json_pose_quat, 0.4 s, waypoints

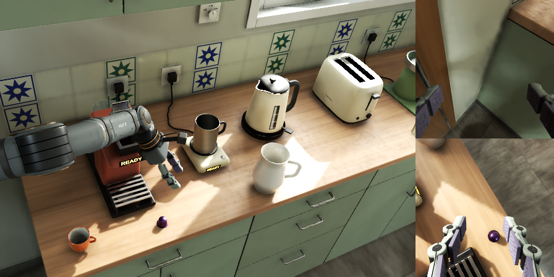R 493 -643 206, 13 -50 -86, -97 -24 -1, 52. L 324 151 22, 81 -21 -54, -11 -97 21, 106. Camera -305 -882 1166, 71 14 -69, 31 -94 12
{"right": {"position": [0.493, -0.643, 0.206], "rotation": [0.163, 0.758, -0.594, 0.213], "gripper": 0.052}, "left": {"position": [0.324, 0.151, 0.022], "rotation": [0.118, 0.878, 0.000, 0.464], "gripper": 0.106}}

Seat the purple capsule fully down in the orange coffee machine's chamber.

{"right": {"position": [0.457, -0.623, 0.080], "rotation": [0.152, 0.822, -0.488, 0.252]}}
